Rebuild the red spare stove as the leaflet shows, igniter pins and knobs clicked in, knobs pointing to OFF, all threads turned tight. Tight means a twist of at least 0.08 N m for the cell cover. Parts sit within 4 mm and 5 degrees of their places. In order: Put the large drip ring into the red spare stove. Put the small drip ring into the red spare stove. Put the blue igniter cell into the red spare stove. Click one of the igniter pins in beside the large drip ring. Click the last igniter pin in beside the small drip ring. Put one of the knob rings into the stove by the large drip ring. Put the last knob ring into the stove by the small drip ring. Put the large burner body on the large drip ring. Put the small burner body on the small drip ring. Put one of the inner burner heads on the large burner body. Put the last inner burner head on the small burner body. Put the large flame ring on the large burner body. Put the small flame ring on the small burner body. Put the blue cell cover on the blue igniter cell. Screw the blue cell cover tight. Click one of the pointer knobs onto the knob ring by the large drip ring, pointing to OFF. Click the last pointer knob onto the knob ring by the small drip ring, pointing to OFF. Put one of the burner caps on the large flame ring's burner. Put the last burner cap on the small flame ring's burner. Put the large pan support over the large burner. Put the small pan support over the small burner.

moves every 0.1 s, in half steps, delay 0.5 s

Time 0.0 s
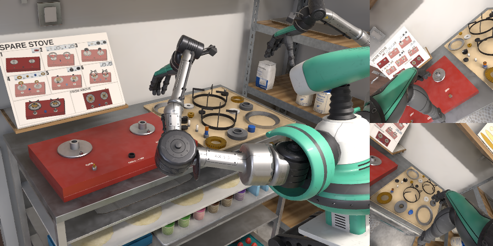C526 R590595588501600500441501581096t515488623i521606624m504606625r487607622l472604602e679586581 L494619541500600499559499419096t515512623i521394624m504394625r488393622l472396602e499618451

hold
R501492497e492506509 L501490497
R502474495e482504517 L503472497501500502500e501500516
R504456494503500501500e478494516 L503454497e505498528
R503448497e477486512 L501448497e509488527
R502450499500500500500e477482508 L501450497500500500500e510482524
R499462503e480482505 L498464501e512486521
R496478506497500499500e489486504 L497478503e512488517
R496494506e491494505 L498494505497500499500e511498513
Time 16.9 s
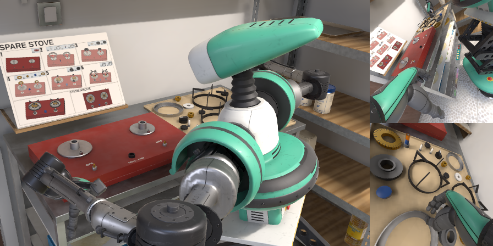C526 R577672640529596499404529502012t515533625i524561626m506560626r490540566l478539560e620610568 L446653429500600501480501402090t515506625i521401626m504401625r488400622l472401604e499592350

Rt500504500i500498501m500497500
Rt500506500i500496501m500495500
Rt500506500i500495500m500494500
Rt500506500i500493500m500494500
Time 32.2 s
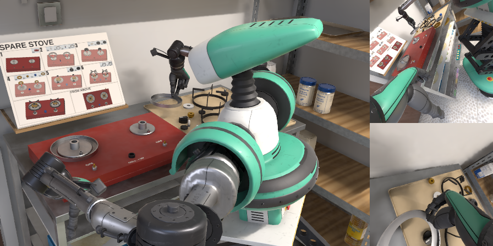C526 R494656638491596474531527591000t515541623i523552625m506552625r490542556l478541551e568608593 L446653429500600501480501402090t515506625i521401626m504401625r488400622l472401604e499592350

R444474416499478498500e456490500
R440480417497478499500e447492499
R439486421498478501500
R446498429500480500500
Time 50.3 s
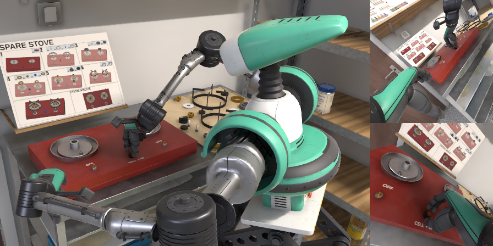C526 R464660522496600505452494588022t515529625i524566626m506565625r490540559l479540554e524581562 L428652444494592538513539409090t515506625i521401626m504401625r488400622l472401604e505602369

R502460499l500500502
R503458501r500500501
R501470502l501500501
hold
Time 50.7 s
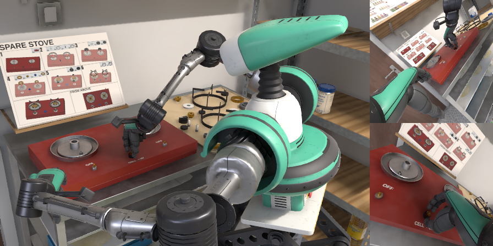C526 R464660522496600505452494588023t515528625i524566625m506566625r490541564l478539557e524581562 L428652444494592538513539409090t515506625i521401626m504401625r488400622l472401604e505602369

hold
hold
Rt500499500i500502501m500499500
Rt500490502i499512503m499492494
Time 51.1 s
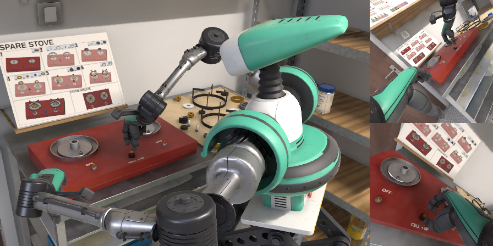C526 R464652522496600505452494588023t515528625i524566625m506566625r490541566l478539559e526578563 L428652444494592538513539409090t515506625i521401626m504401625r488400622l472401604e505602369

Rt499476501i497526502m499479476
Rt500468499i494530499m500478459
Rt500470497i495527496m501489464
Ri495515496m501499477
Rm500501490
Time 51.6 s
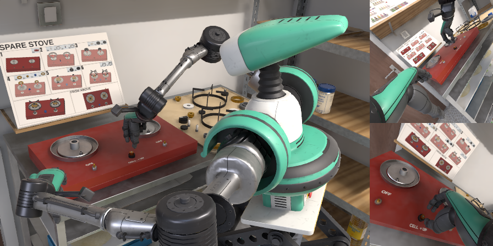C526 R464651522496600505452494588024t515527625i524567626m506565625r490540566l479539560e526578563 L428652444494592538513539409090t515506625i521401626m504401625r488400622l472401604e505602369

Rm500500495
Rm500500497
hold
hold
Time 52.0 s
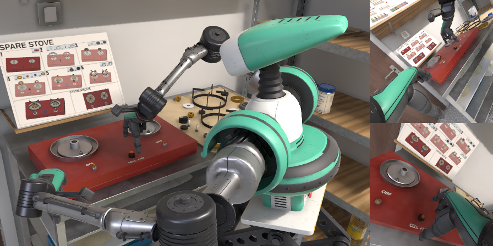C526 R464651522496600505452494588066t515492624i518602625m506543582r490540566l479539560e526578563 L428652444494592538513539409090t515506625i521401626m504401625r488400622l472401604e505602369

R506482513500494500500t500509502i499489502
R515468526500488500500t500514502i499484502
R528472552500482500500t500515501i499484501e550478559
R540486573499480498500t500510500i500488500e566482575
R547498588499476498500t500508499i500489500e580494587
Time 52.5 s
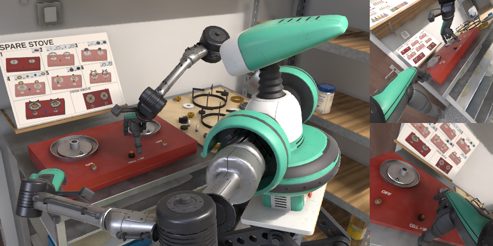C526 R464651522496600505452494588072t515488623i516606624m506544574r490540566l479539560e526578563 L428652444494592538513539409090t515506625i521401626m504401625r488400622l472401604e505602369

R549506593499474498500t500510500i500488500e592506591
R551512595499474498500t500511500i500488500e601516586
R551514595499474498500t500511500i500488500e611524578
R551514595499474498500t500509500i500492500e619536569
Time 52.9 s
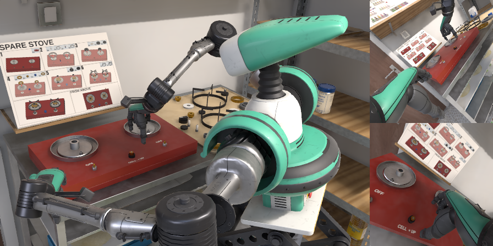C526 R469646530496600504443494582048t515503625i515588625m506544574r490540566l479539560e532575570 L428652444494592539513539409090t515506625i521401626m504401625r488400622l472401604e505602369

R551514595499476498500t500509500i500494500e624548559
R553514594500476500500t500503500i500498500
R553514594500474500500t501504499i501492499m500500499r500500499l500500499e634580535
R551514595501474497500t500502500i500498500m500500501r500499500l500499500e627584518
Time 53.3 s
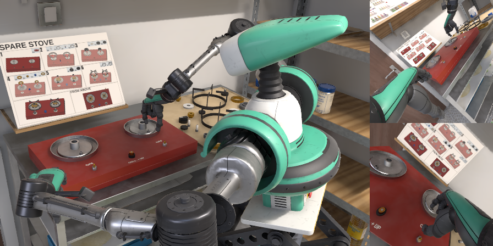C526 R479648551496600502428496570029t515515625i515574626m506544574r490540566l479539560e552576590 L428652444494592539513539409090t515506625i521401626m504401625r488400622l472401604e505602369

R551516595501474497500t500502500i500498500m500500501l500500501e617584502
R551514595501474497500t501508498i501494498m500500499r500500499l500500499
R551516595501474497500t500502500i500501500m500500499r500501500l500501500
R549520593501474497500t499502500m500500501
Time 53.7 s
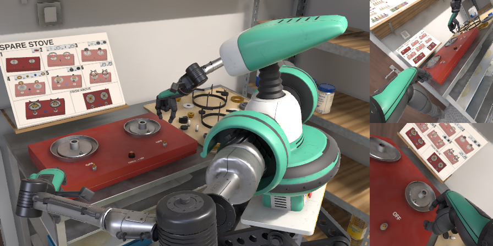C526 R491652571497600501416497554017t515523625i515567626m506544574r490540566l479539560e580586603 L428652444494592539513539409090t515506625i521401626m504401625r488400622l472401604e505602369

R547526588501476497500t499499501m500500501r500500501l500500501
R540532573501478497500
R529538554501482497500
R515538531502488499500
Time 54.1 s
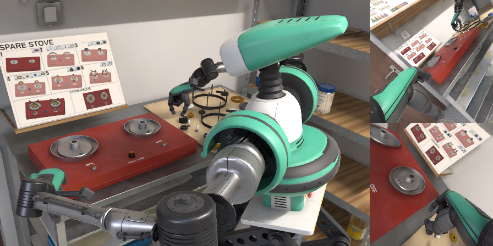C526 R502655591498600500407498536009t516529624i516561624m506544574r490540565l479539559e606604604 L428652444494592539513539409090t515506625i521401626m504401625r488400622l472401604e505602369

R506532513
R501518504500498500500
hold
hold
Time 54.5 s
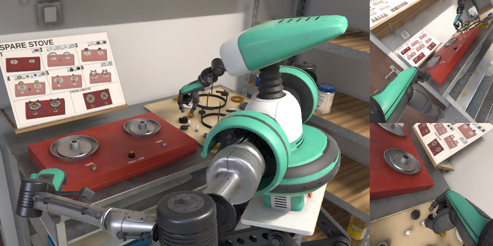C526 R511661608500600500402500520011t515528624i516565625m506544575r490540566l478539560e619613599 L428652444494592539513539409090t515506625i521401626m504401625r488400622l472401604e505602369

hold
hold
R504508499
R505516496
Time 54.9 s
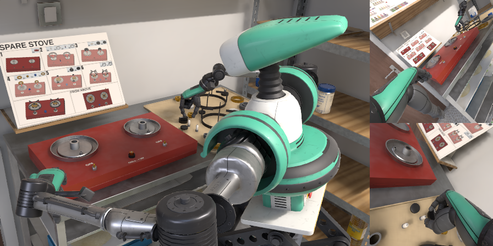C526 R512667611500600500401500515011t515528624i516565625m506544575r490540566l478539560e620614599 L428652444494592538513539409090t515506625i521401626m504401625r488400622l472401604e505602369

R504522499500502500500
R502524499
R500522500
R500516500
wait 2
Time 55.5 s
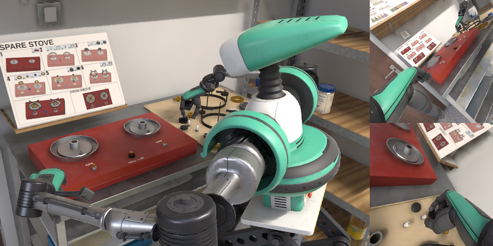C526 R513669611500600500401500515011t515528624i516565625m506544575r490540566l478539560e620614599 L428652444494592538513539409090t515506625i521401626m504401625r488400622l472401604e505602369

Rt500504500i500497500
Rt500506500i500495500
Ri500495500
Rt500505500i500495500
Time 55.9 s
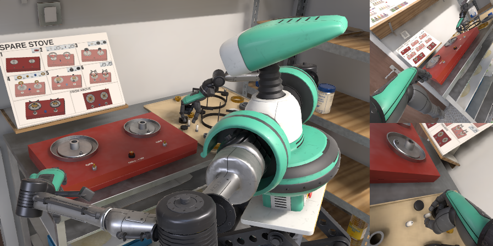C526 R513673611500600500401500516011t515528624i516565625m506544575r490540566l478539560e620614599 L428652444494592538513539409090t515506625i521401626m504401625r488400622l472401604e505602369

Rt500504500i500495500
Rt500505500i501494500
Rt500501500i500498500
Rt501507497i501493497m500500499r500500499l501500499
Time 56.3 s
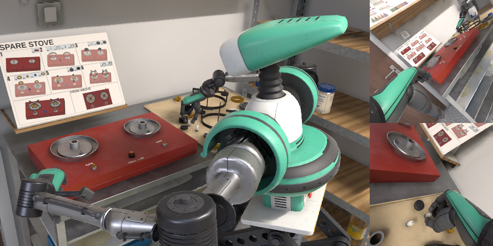C526 R513673611500600500401500516005t515532624i516561626m506544574r490540566l478539560e620614599 L428652444494592538513539409090t515506625i521401626m504401625r488400622l472401604e505602369

Rt501513495i502488495m500500497r500500497l501500497
Rt502516494i503485494
R500498500m500500497r500500497l501500497
R500486500i503485494m500500497r500500497l501500497
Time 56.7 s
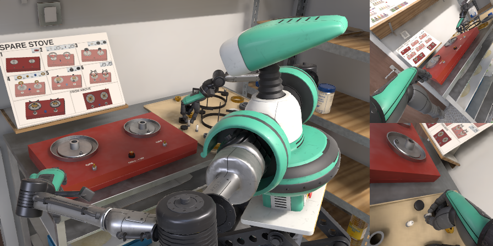C526 R513673611500600500401500516000t515536625i516557626m506544574r490540566l478539560e620614599 L428652444494592538513539409090t515506625i521401626m504401625r488400622l472401604e505602369

R500472500t501510497i501489496m500500497r500500497
R502466499t501506499i500493498m500500497r500500497l500500498
R502466499m500500497r500500497l500500498
R500478500m500500497r500501498l500501498
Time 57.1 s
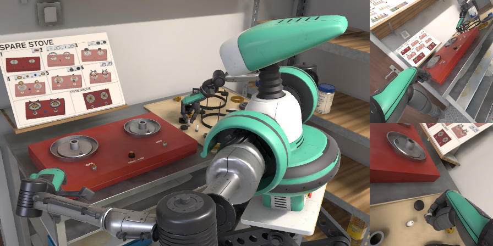C526 R513673611500600500401500516000t515537624i517556625m506544572r490540564l479539557e620614599 L428652444494592538513539409090t515506625i521401626m504401625r488400622l472401604e505602369

Rm500500497
hold
Rm500501499r499501499l500501499
R500496500
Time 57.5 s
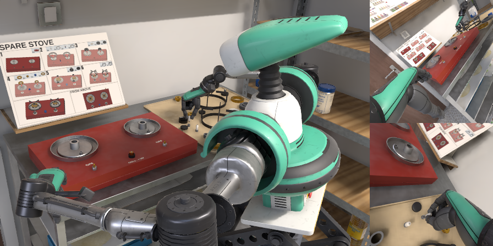C526 R513668611500600500401500516000t515536624i516557626m506544568r490540560l479539554e621614598 L428652444494592538513539409090t515506625i521401626m504401625r488400622l472401604e505602369

R496478495
R489458487
R473448471
R455448454
R440456440
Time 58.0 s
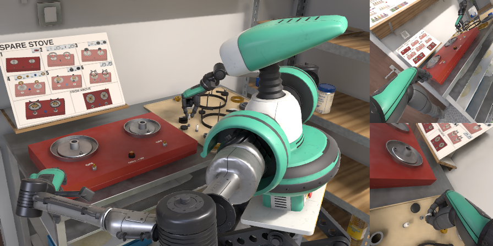C526 R513666611500600500401500516000t515536625i516557626m506544565r490541558l479540552e621614598 L428652444494592538513539409090t515506625i521401626m504401625r488400622l472401604e505602369

R430466431
R426474426
R427480423e417454516
R428484425501498502500e413450506
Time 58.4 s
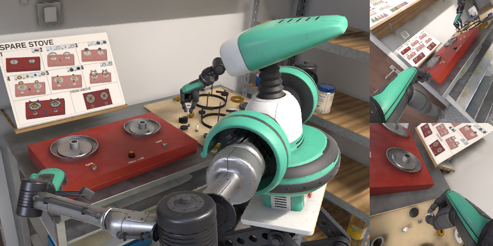C526 R510659608500600500401500516000t515536625i516557626m506545565r490541557l479541552e618612600 L428652444494592538513539409090t515506625i521401626m504401625r488400622l472401604e505602369

R426486426t502508497r500501500
R426486426t502510497i501491497m500500499r500502499
R426484424t502511496i501489496
R427486423499500503500t502512496i502488495r500501499l500501499e404466478
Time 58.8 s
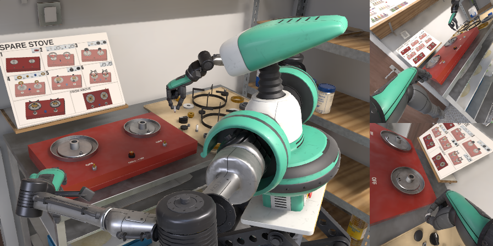C526 R495651593500600500401500516000t515536625i516557626m506545565r490541557l479541552e603603605 L428652444494592538513539409090t515506625i521401626m504401625r488400622l472401604e505602369

R427486423t502514495i502486494m500500499e407466470
R428486425t503515494i503485494r500500499e407474464
R426486426e409478457
R426484424e416480452
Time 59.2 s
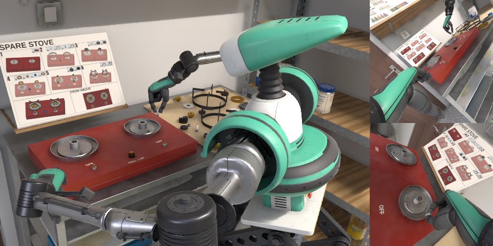C526 R479648577500600501401500516000t515537624i516557626m506545564r490542557l479541552e582593605 L428652444494592538513539409090t515506625i521401626m504401625r488400622l472401604e505602369

R427488423t501514495e419488447
R428486425e421492440
R426486426e426498437
R426492426e428506432
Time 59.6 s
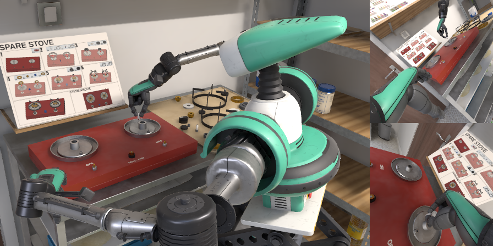C526 R463645560500600501401500516000t516537624i516556625m507545563r490543556l478542551e561586599 L428652444494592538513539409090t515506625i521401626m504401625r488400622l472401604e505602369

R426494426e433508426
R429506429e437514420
R433518434e446520421
R449536450
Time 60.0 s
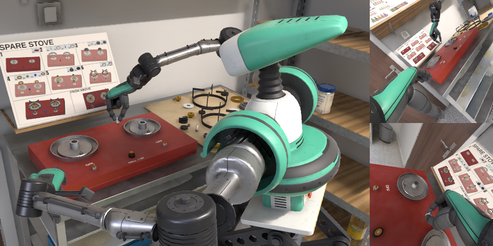C526 R447642544499600501401499516000t517537624i517556625m507545563r490543556l478542551e542583587 L428652444494592538513539409090t515506625i521401626m504401625r488400622l472401604e505602369

R466546467501500504500
R483546487
R496536499
R499518504t500512496i501487495
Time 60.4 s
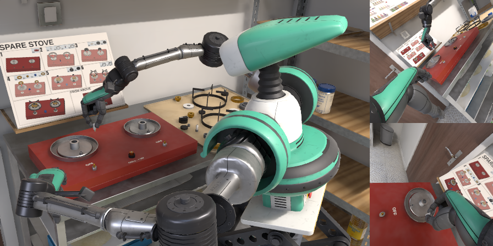C526 R430641527500600501401499516000t517537624i517556625m507545563r490543556l478542551e527585570 L428652444494592538513539409090t515506625i521401626m504401625r488400622l472401604e505602369

Rt499507498i500492497m500500499
Rt499505499i500493498m500501500
Rt500506498m500500501r500500501l500499501
R501500502
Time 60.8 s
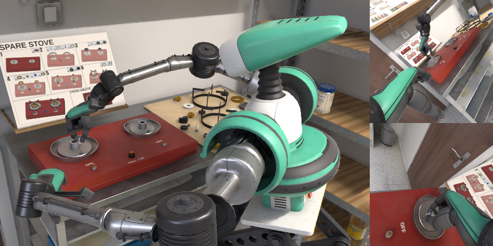C526 R422650519499600501401499516000t517537624i517556625m507545563r490543556l478542551e520591559 L428652444494592538513539409090t515506625i521401626m504401625r488400622l472401604e505602369

R501504502501500502500i501493498
R503506503
R503508503501500502500
R501508502
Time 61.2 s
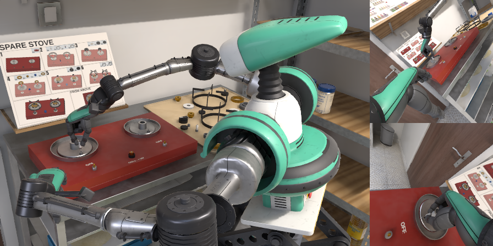C526 R422653519498600501401498516000t516536624i516556625m507545563r490543556l478542551e520592560 L428652444494592538513539409090t515506625i521401626m504401625r488400622l472401604e505602369

R500508500
R500508500
R500508500
R500506500
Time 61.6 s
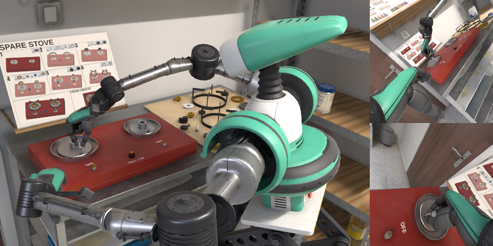C526 R422653519497600502401497516000t516536624i516557626m507545564r490543557l478541552e520593560 L428652444494592538513539409090t515506625i521401626m504401625r488400622l472401604e505602369

hold
Rt500508498i502491497
Rt500509497i502489496r500500499 L500500500
Rt500511496i502488495m500500499l501501499
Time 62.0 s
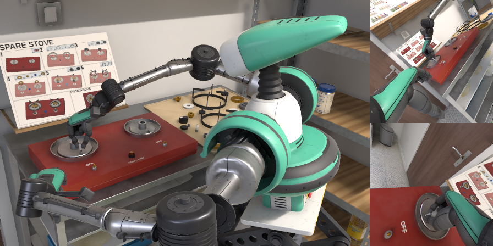C526 R422655520497600502401496516000t516536624i516557626m507545564r490543557l478541552e520593561 L428652444494592538513539409090t515506625i521401626m504401625r488400622l472401604e505602369

R502502499t500513495i502486494
R502504499501500504500t500515495i502485494
R503506501500500506500
R503508501t501514495
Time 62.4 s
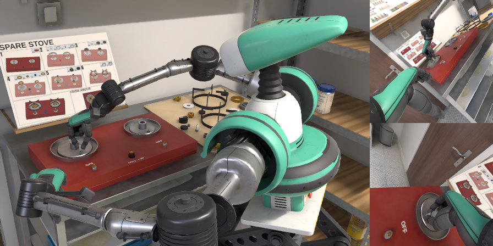C526 R422656520496600502401496516000t516537624i516556626m507545564r490543557l478541552e520594560 L428652444494592538513539409090t515506625i521401626m504401625r488400622l472401604e505602369

R501510502
R500512500
R500514500
R500516500
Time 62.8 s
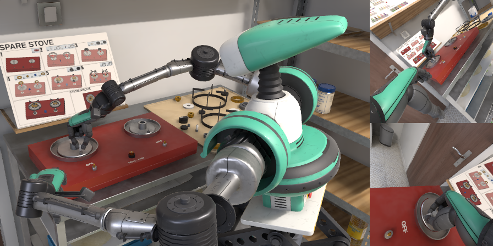C526 R422656519495600502401495516000t515537624i516556625m507545563r490543556l479542551e520594561 L428652444494592538513539409090t515506625i521401626m504401625r488400622l472401604e505602369

R500518500
R500520500
R501522502
hold
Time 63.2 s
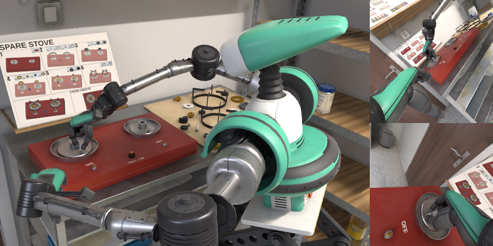C526 R423657520493600502401493516000t515538624i516556625m507545563r490543556l479542551e520594562 L428652444494592538513539409090t515506625i521401626m504401625r488400622l472401604e505602369

hold
hold
R501510502
R501506502
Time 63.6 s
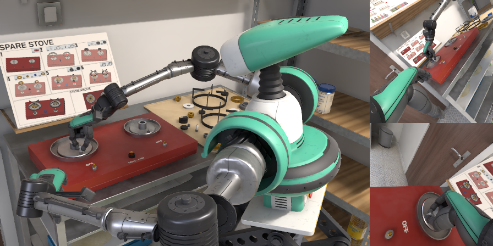C526 R423658519493600502401493516000t515538623i516556625m507545563r490543556l479542551e520595562 L428652444494592538513539409090t515506625i521401626m504401625r488400622l472401604e505602369

R501502502e501492497
R501498502
R500498500
hold
Rt500511497i502487495
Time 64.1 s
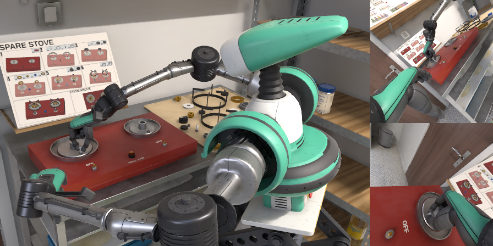C526 R423658519493600502401493516000t516538623i516556625m507545563r490543556l479542551e520595562 L428652444494592539513539409090t515506625i521401626m504401625r488400622l472401604e505602369

Rt500506499i502491497
Rt500504499i501495498
Rt500502499i500498499
Rt500500499i499500500
Rt500499499i500501500
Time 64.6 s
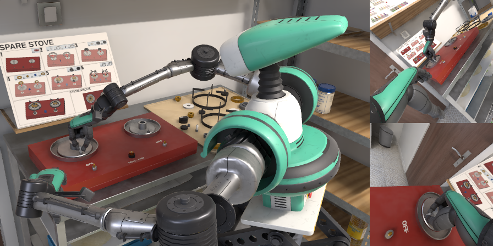C526 R423658520494600502401494516000t516537624i516556625m507545563r490543556l479542551e520593561 L428652444494592538513539409090t515506625i521401626m504401625r488400622l472401604e505602369

Rt500499500i500502500
Rt500498500i500502500
Rt500494500i499506500m500500502r500499501l500499501
Ri499506500m500500504r500498504
Rm500499504l501498505
Rt500499501m500497505r500499507l500499503
R503496501t500499501i500501500m500498505l500499505
